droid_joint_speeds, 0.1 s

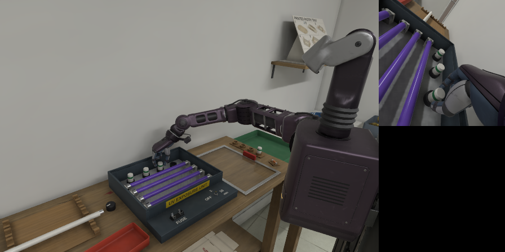R joints 84 47 -99 72 110 -40 -30, 604 -203 47, 2 3 -100, 70 71 4, 15, tips 12 20 104, 13 59 105, 6 37 55, -8 34 49, -18 34 45. Torso joints 654. Base. Camera 149 582 591, 36 -85 -38, -91 -40 4

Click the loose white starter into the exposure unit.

[0.10, 0.04, 0.01, 0.07, -0.03, -0.09, 0.08, 0.81, 0.000, 0.000, 0.000, 0.000, 0.000, 0.000, -0.010, -0.001, 0.016, 0.001, 0.007, 0.032, -0.002, -0.001, 0.039, 0.000, 0.000, 0.000, 0.00]
